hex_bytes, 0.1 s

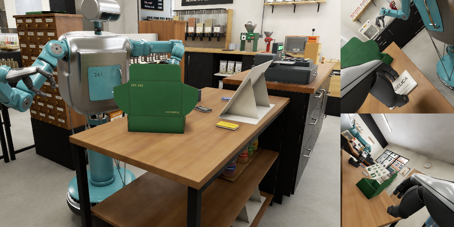R -468 221 1004, 64 76 11, 75 -65 13, 33, tips 15 23 125, 21 71 126, 4 71 125. L -22 320 1495, 0 100 0, 51 0 86, 48, tips 15 -16 124, 21 -79 125, 4 -79 125. Base. Camera 425, 0 30 95, 100 0 0

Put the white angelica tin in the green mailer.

800800800800800800A838008008008008008008008008007BE6FB7CA80B7FB796A6B800800800800800800800800800800800800
